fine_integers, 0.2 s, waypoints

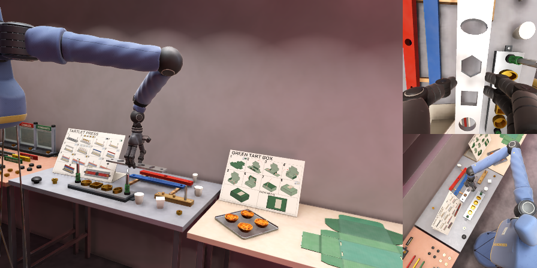R 579 -500 952, 1 0 -100, -99 17 -1, 52, tips 0 -37 176, 15 37 178, -15 37 178. Base. Camera -900 -1172 1419, 96 20 -17, 22 -97 7
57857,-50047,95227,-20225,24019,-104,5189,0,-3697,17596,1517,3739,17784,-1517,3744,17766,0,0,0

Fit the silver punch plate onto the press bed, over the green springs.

56257,-45715,97670,-20252,24036,23,3689,0,-1232,16899,1517,1746,17287,-1517,1854,17303,-3,-5,1
